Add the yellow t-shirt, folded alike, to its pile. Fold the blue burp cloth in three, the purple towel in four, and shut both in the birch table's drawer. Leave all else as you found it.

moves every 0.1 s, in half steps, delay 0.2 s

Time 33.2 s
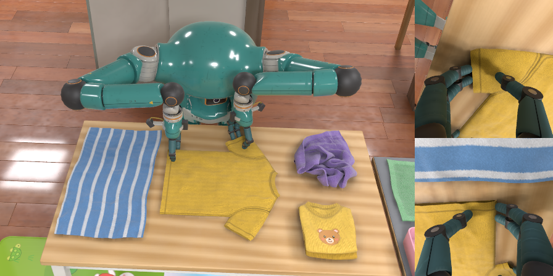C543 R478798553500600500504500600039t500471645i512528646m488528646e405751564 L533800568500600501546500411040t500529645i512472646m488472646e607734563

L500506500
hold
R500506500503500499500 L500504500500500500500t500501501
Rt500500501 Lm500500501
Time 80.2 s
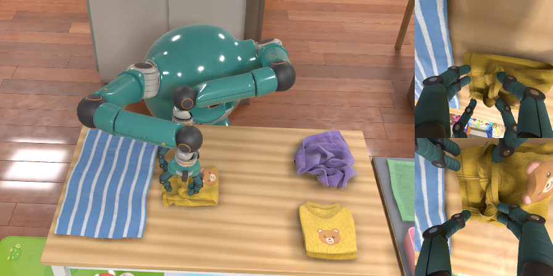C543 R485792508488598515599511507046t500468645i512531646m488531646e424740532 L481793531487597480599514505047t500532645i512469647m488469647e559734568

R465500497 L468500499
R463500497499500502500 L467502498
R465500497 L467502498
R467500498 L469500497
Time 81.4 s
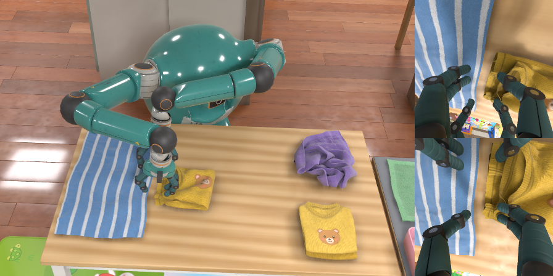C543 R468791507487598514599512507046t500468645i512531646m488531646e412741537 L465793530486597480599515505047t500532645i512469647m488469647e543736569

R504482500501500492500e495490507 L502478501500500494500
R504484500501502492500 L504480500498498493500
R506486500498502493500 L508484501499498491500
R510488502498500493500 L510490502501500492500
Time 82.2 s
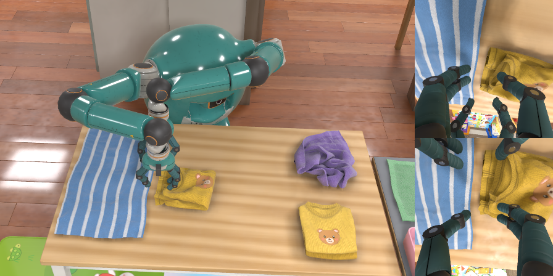C543 R470785507497599514600502507046t500468645i512531646m488531646e410739539 L468787530496598480600506506047t500532645i512469647m488469647e539732572

R528496500501502492500 L530496500501500492500
R528496500500502494500 L530498500499498491500
R519498501500500496500 L519498501
hold
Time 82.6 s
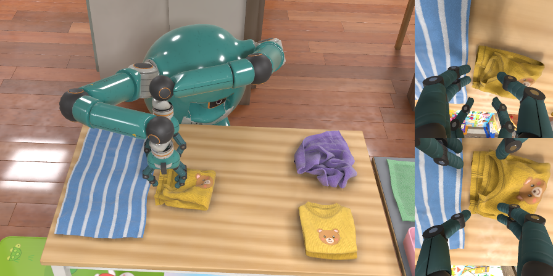C543 R476784507504599514600495506046t500468645i512531646m488531646e412739538 L474785531502598479600499506047t500532645i512469647m488469647e542730572

hold
hold
R495508502501506498500t500497500i500503500m500503500 L501508503501504496500t500506500i500494500m500494500
R490514503501510496500 L502514505503510493500
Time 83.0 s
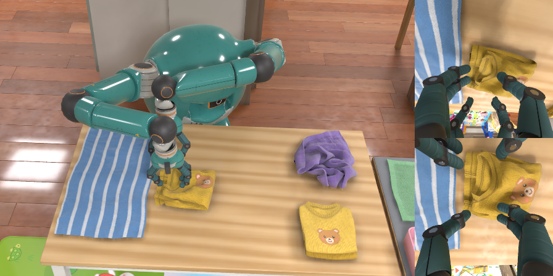C543 R479783507506599514600493506046t500468645i512531646m488531646e413739537 L477785531504598479600497507047t500532645i512469647m488469647e543729572

R489518502500512496500 L502516505501512492500t500505500m500495500
R492518504500512496500m500501500 L502516505501510492500
R492516504501512496500 L502518505503510493500
R490516503501510496500 L502518505503510493500
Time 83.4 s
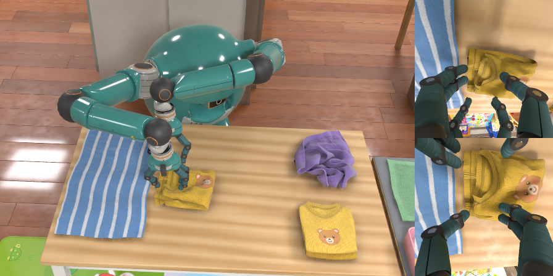C543 R477786508509599513600491499051t500465645i512534646m488534646e410741539 L477788532508598479600492500057t500538645i512464646m488464647e542730572

R490518503501512496500 L502516505503510493500
R492516504501510496500 L502514505503510493500
R495510502501506498500 L501510503
L500504500499502497500
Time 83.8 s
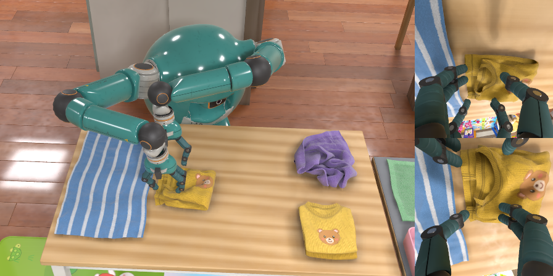C543 R475790508513598514599488490052t500465645i512534646m488534646e406742541 L478791533512597481599487492058t500538645i512463646m488463647e541732571

hold
L500498500500500500500
L500500500
R500508500501500498500 L500508500
R500518500 L500516500501500498500
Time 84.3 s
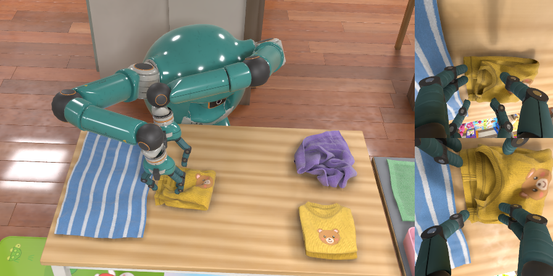C543 R475791508514598513599487488052t500465645i512534646m488534646e405743541 L478792533513597480598485490058t500538645i512463646m488463647e540732571

R498522499 L500520500
R500520500499500497500 L500520500
R500520500 L500520500
R500520500 L500518500499500497500
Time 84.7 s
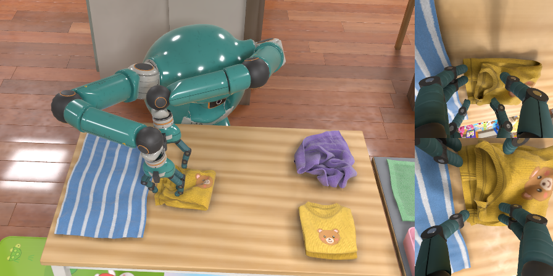C543 R475794508515598514598487488052t500465645i512534646m488534646e404744541 L478795533514597481598484491058t500538645i512463646m488463647e539733571

R500512500 L500512500
R499506502
hold
hold
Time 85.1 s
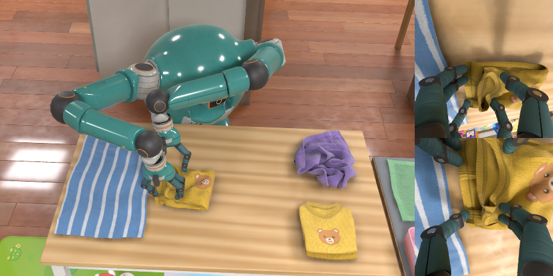C543 R475797508516598513598486488051t500465645i512534646m488534646e403745542 L478798533515597480598483491058t500538645i512463646m488463646e539735570

Rt500499501
hold
Li500499501
Rm500500501
R500506500
hold
hold
Li500498501
Rt500498501
hold
hold
hold
Rm500500499
hold
Rt500498500
Li500497500
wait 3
Rm500500501
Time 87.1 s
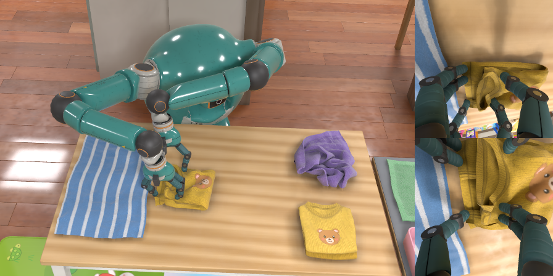C543 R475797508516598513598486488052t500465645i512534646m488534647e403745542 L478798533515597480598483491058t500538645i512463646m488463646e539735570

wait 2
R502506501501500498500t500504500i500495500m500495500 L503504499t500495500i500504500m500505500
R504506500 L504504500501500498500
R506506500501500496500t500505500m500495500 L507504498501500496500t500495500i500505500
R506506500t500504500i500496500m500495500 L507502498500500496500t500495500i500505500m500505500
R506506500501500496500t500504500i500496500m500495500 L504502500500498496500t500495500i500505500m500505500
R506506500501500496500t500504500i500496500m500495500 L506502500500498496500t500495500m500505500
